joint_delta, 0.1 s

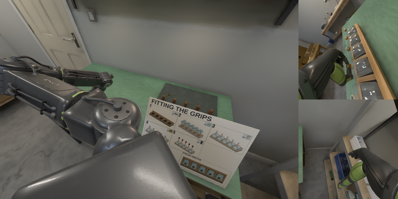R joints 123 40 -81 88 -93 97 -132, 505 -189 506, 0 0 -100, 100 0 0, 96, tips 15 -12 123, 21 106 124, 4 106 125, -13 107 122, -28 104 102. L joints 77 137 -113 110 57 -86 123, -75 635 95, -15 -12 -98, 81 -58 -5, 6, tips 18 -32 106, 18 -61 108, 7 -45 63, -10 -43 56, -22 -42 51. Torso joints 446. Base. Head 66 46. Camera 52 75 616, 28 63 -72, 91 -41 0

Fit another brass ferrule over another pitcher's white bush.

R500499500500500500500500 L508517498504494524500494t500497498i501505497m500500500r500500500l501500500 B500500500 E499500
